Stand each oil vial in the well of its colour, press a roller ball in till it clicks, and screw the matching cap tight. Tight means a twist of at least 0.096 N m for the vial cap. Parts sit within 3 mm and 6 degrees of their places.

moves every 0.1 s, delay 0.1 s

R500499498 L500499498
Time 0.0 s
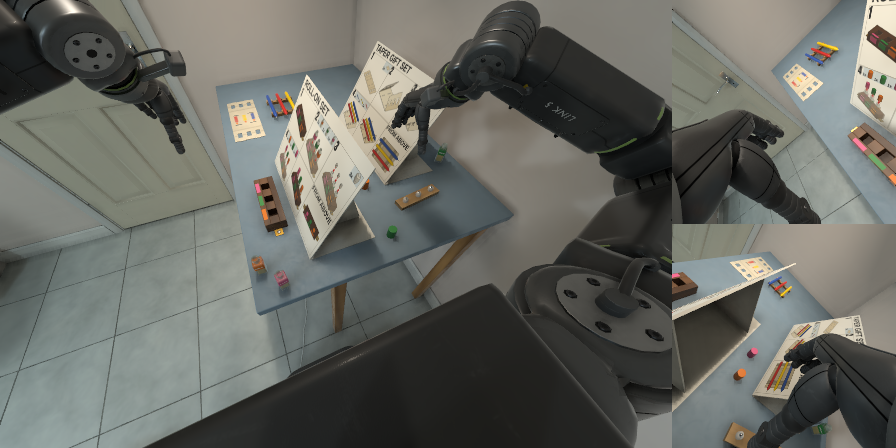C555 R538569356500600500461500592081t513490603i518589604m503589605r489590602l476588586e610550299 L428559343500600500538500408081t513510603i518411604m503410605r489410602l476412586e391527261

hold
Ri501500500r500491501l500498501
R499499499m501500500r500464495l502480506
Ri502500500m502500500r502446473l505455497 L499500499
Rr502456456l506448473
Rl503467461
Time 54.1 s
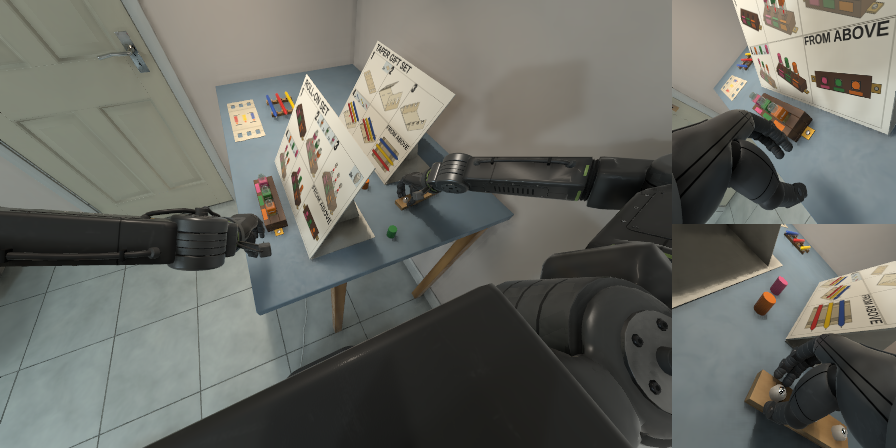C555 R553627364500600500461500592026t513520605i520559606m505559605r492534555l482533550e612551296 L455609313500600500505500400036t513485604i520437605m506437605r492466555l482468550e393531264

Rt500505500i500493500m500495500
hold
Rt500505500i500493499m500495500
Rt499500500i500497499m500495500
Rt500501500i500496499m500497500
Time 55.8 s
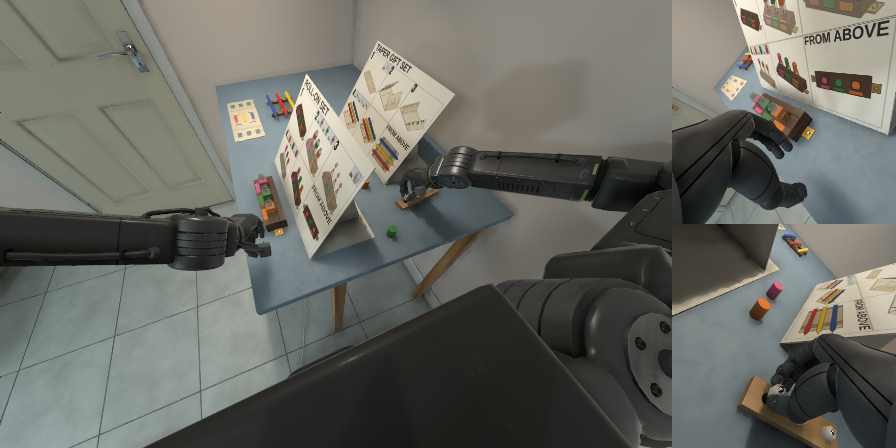C555 R553623363500600500462500592009t513528604i520548605m506550605r492535550l482534546e613551294 L455609313500600500505500400036t513485604i520437605m506437605r492466555l482468550e393531264

Rt501515495i499492497m499491496l500501499
Rt501517494i498492497m500491496l500501499
hold
R499497499t501518493i498492497r500500499l500500499
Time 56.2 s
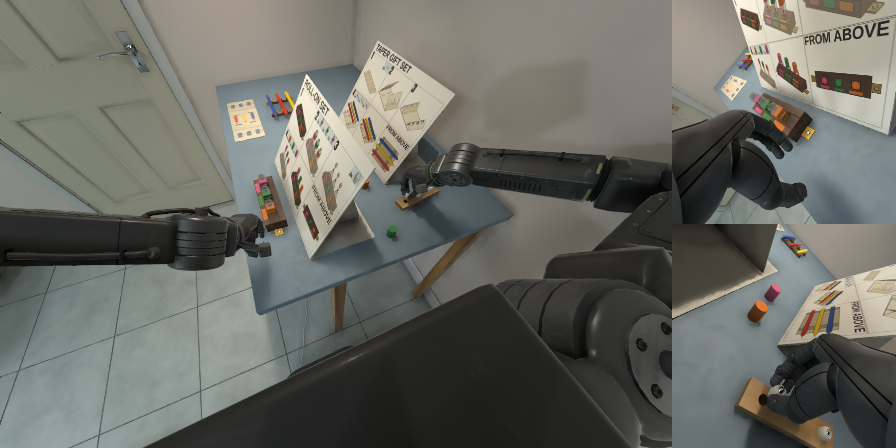C555 R553622363500600500462500592008t513528604i520547605m505550605r492536549l482535544e613551294 L455609313500600500505500400036t513485604i520437605m506437605r492466555l482468550e393531264

R496485499
R492469501500501500500
R485452503t501517494r499501499
R478442506
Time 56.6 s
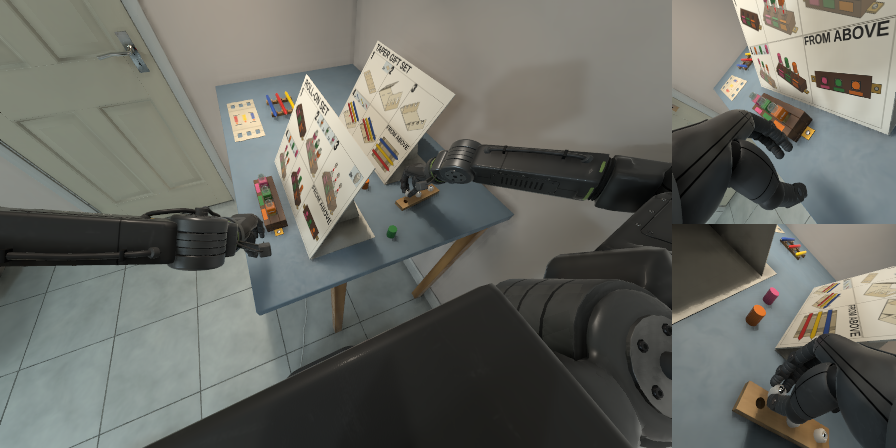C555 R552618364500600500462500592008t513528604i520547605m505550605r492536548l481535543e614551293 L455609313500600500505500400036t513485604i520437605m506437605r492466555l482468550e393531264

R471436508t501515495i499493497
R466435509500500499500
R463436509t501514495m500492496e480478528
R461437509i499494498
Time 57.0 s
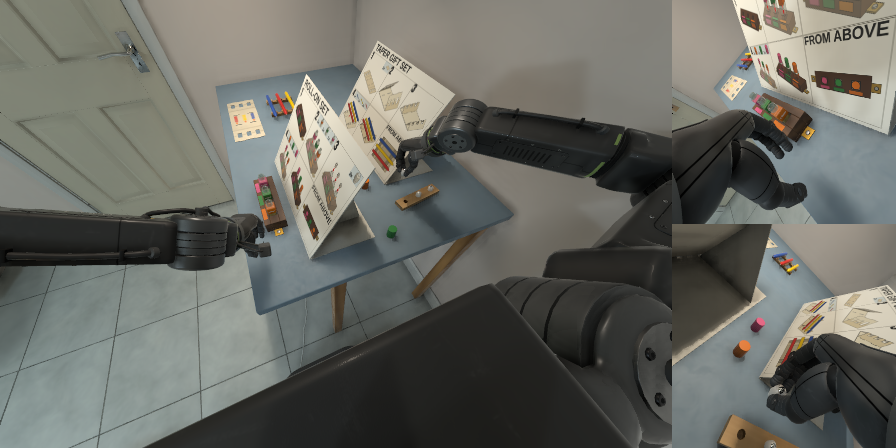C555 R544599366500600500462500593008t513528604i520547605m505550605r491536547l481535543e611547297 L455609313500600500505500400036t513485604i520437605m506437605r492466555l482468550e393531264

R458438509500499500500
R456439509e469467529
R455440508i498494498e465462527
R453441506
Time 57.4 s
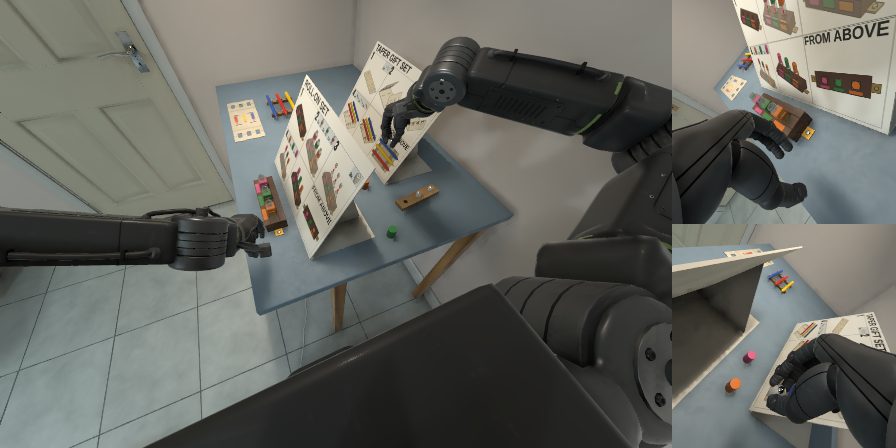C555 R531579370501600500462501592008t513528604i521547605m506550605r491536547l481535543e603538307 L455609313500600500505500400036t513485604i520437605m506437605r492466555l482468550e393531264

R450444504
R445449502501501500500
R439462499502502500500
R434475497502503500500t500513496e444471521
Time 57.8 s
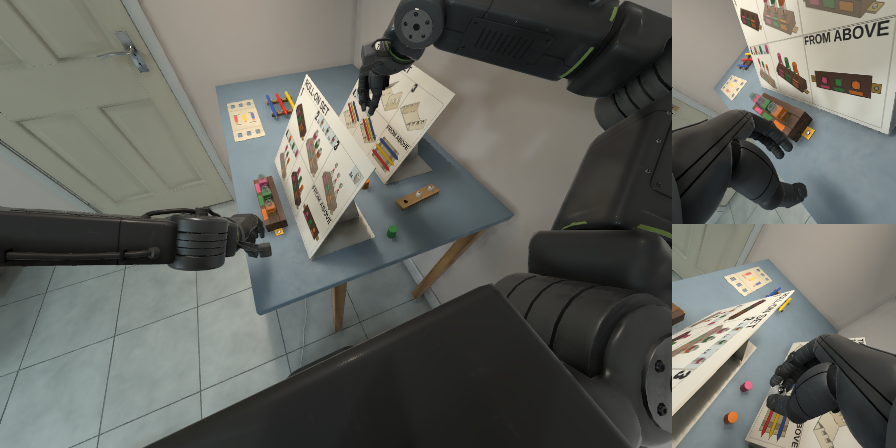C555 R515560372501600499462501593008t513528604i520547605m506550605r491536547l481535543e590526314 L455609313500600500505500400036t513485604i520437605m506437605r492466555l482468550e393531264

R431495495502504501500e443479520
R432512495501505501500e441486519
R434528497501506501500
R437538499501507501500t501513496i499496498m499493497
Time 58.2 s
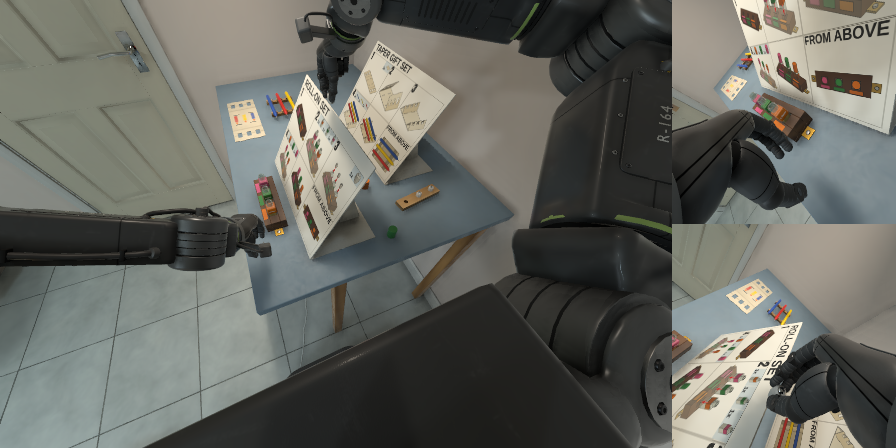C555 R494556371501600501466500594008t513528604i520547605m506550604r491536547l481535543e572518321 L455609313500600500505500400036t513485604i520437605m506437605r492466555l482468550e393531264

R440544500501507501500
R443547501501506501500
R445550502500506501500e439519511
R447552502500506500500t501514495i499494498m500492496
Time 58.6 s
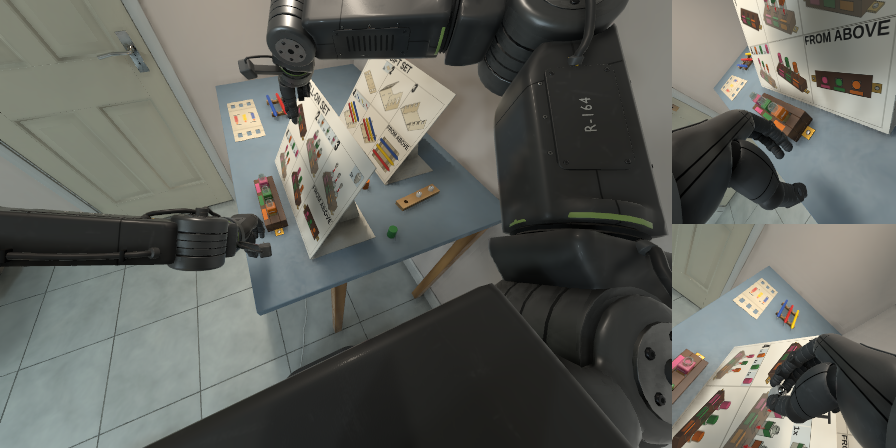C555 R474569372501600501473499596008t513528604i520547605m505550604r491536547l481535543e553520326 L455609313500600500505500400036t513485604i520437605m506437605r492466555l482468550e393531264

R449554503500506501500
R452555503501506501500t501515495
R456557504501506501500i498494498
R461557503501506501500 L501499499
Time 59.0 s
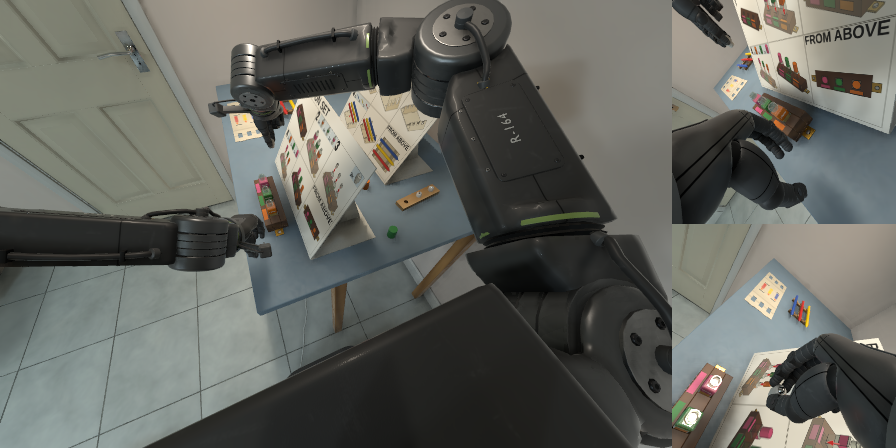C555 R456586373501600500480500598007t513528604i520546605m505550604r491536547l481535543e534528328 L455609313500600500505500400036t513485604i520437605m506437605r492466555l482468550e393531264

R471552502501505500500
R481543501501504500500t500513496
R491528500
R498515500
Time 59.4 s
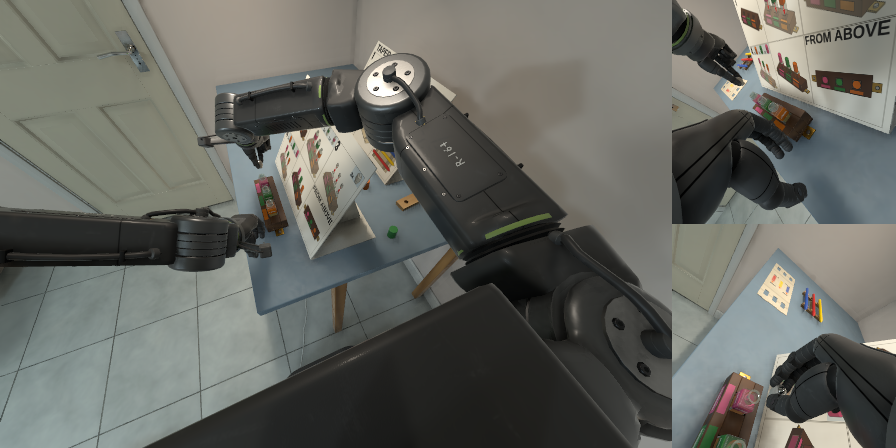C555 R445603374501600500486500599007t513528604i520547605m505550604r491536547l481535543e519540327 L456609313500600500505500400036t513485604i520437605m506437605r492466555l482468550e394531264

hold
Ri499496498m500493497
Rt500513496
hold
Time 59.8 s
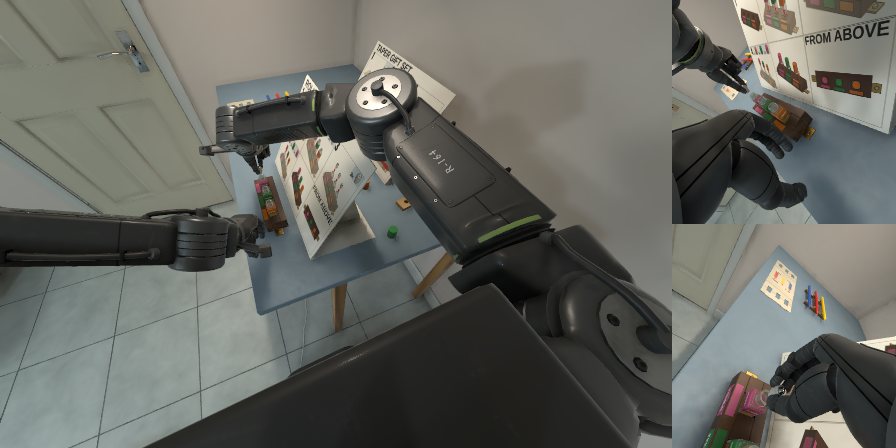C555 R444607374501600500487500599008t513528604i520546605m505550604r491536547l481535543e517543326 L455609313500600500505500400036t513485604i520437605m506437605r492466555l482468550e393531264

hold
Ri499495499
R503500500
hold
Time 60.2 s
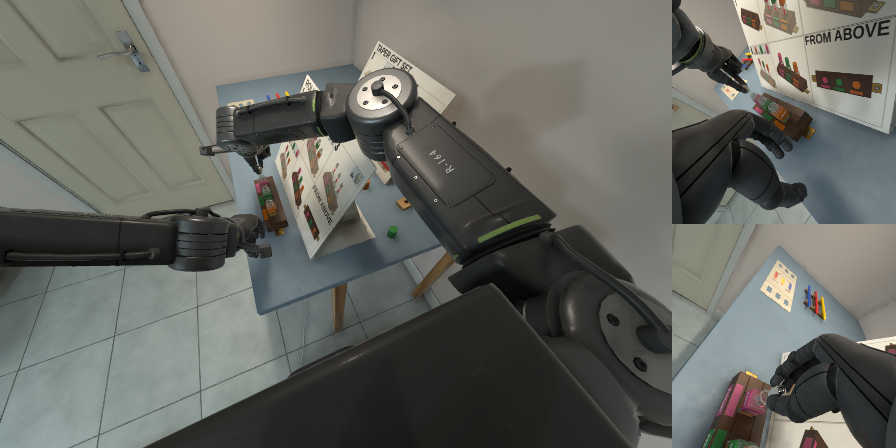C555 R444607374501600500487500599008t513528604i520547605m505550604r491536547l481535543e518543326 L455609313500600500505500400036t513485604i520437605m506437605r492466555l482468550e393531264

hold
Rt500512496m499494498
Rt500511497i499496498m499495498
Rt500510497m500495498
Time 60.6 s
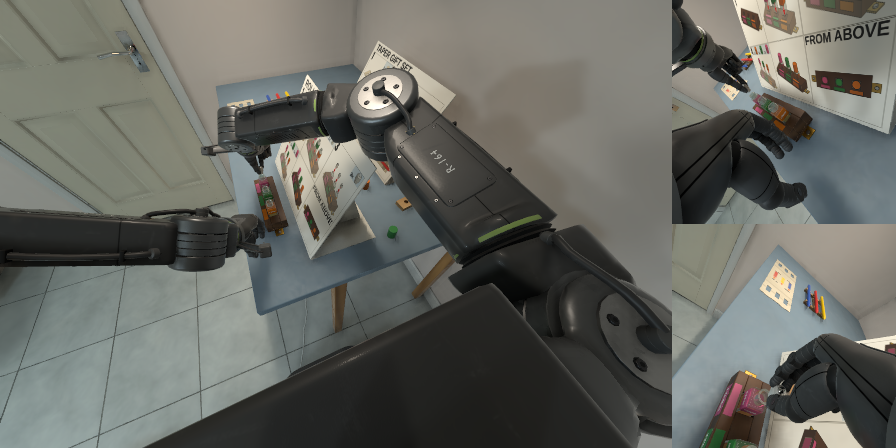C555 R445607374501600500487500599008t513528604i520547605m505550605r491536547l481535543e518543327 L455609313500600500505500400036t513485604i520437605m506437605r492466555l482468550e393531264

Rt500509497i499497498m500494497
R500501498t500505498i499498499m500495498
R499504498t500506498r500499500l501500500
R498507498500500501500t500509497i499497499m500494497
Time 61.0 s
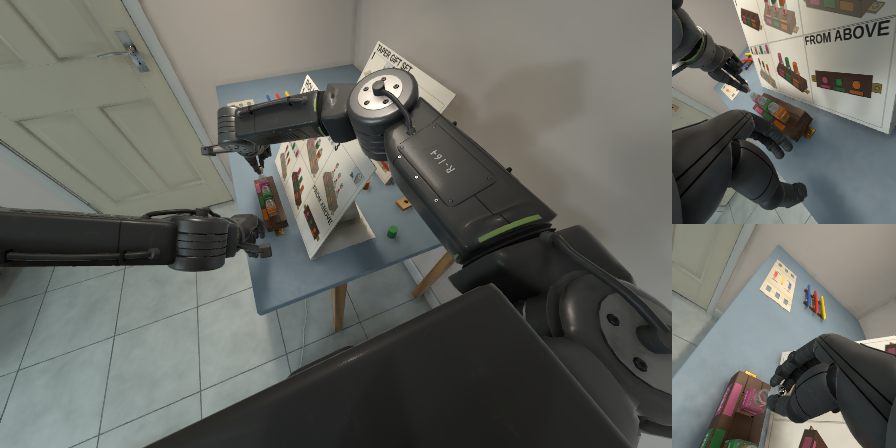C555 R445607374501600500487500599008t513527604i520547605m505550605r491536547l481535543e518543327 L455609313500600500505500400036t513485604i520437605m506437605r492466555l482468550e393531264

R499508498t500512496i499496498m500493497
R500508499t500513496i499495498r500501500
R501508499
R501506499t501514496m500492497
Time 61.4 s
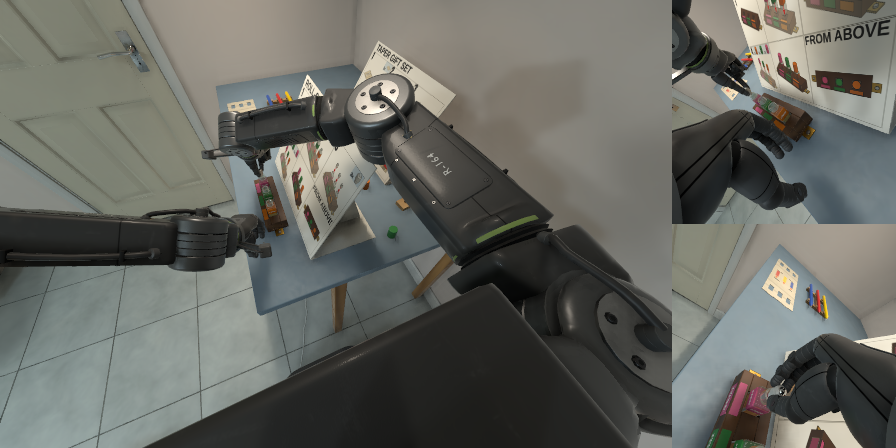C555 R444610374500600500487500599008t513528604i520547604m505550604r491536547l482535543e517545326 L455609313500600500505500400036t513485604i520437605m506437605r492466555l482468550e393531264

Ri499494498m500492496
Rt501516495i499493498m500491496r500500499
Rt501517494m500490496
R501503499
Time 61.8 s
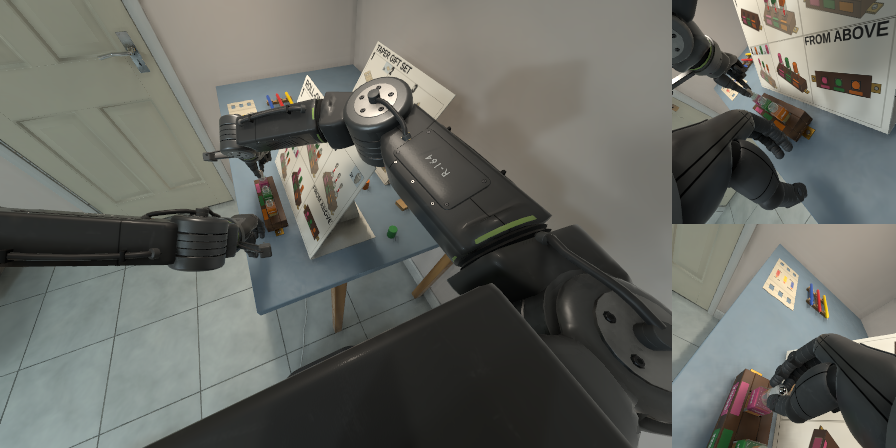C555 R444611374500600501487499599007t513528604i520546604m505550604r491536547l482535543e517546327 L455609313500600500505500400036t513485604i520437605m506437605r492466555l482468550e393531264

Rt501516494m499492496
Rt501514495i498495498m499492497
R501505499t500513496m499493497
R501507499m500491496
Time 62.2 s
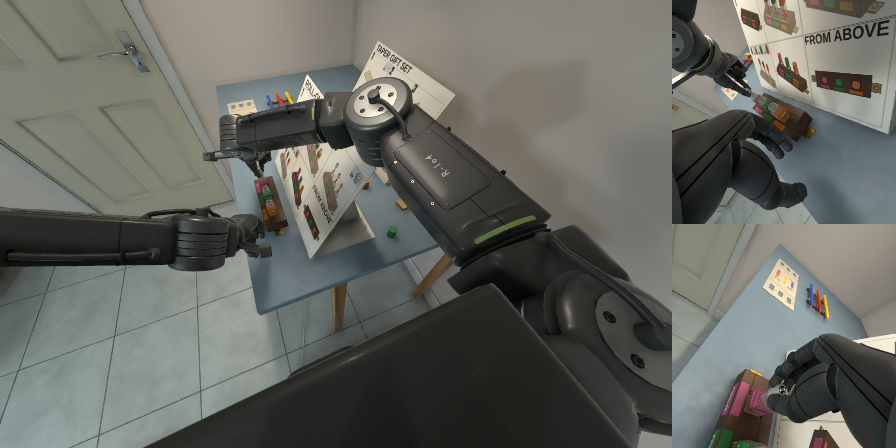C555 R444611374500600501487499599007t513529604i520546605m505550604r491536547l482535543e517546327 L455609313500600500505500400036t513485604i520437605m506437605r492466555l482468550e393531264

R501508499
R502509498i499494498
Rt501515495
R502508499t501516494
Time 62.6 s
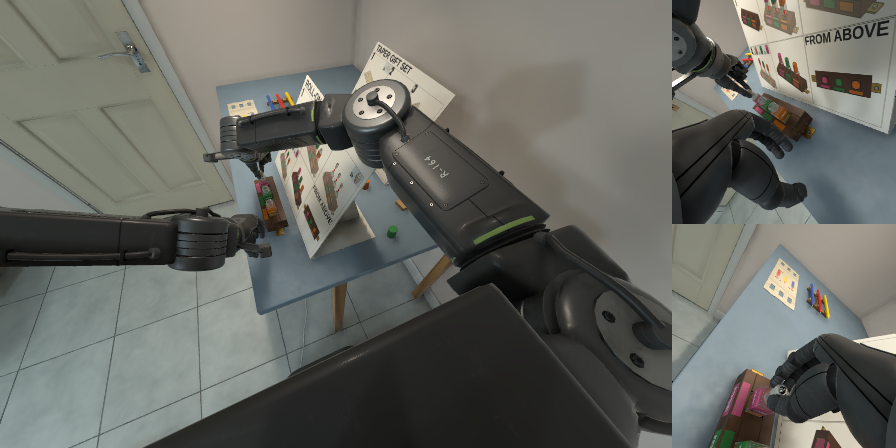C555 R443611374499600501487499599007t513528604i520546605m505549603r491536547l482535543e516546327 L455609313500600500505500400036t513485604i520437605m506437605r492466555l482468550e393531265

Rm500492498
hold
Rm500493498
hold
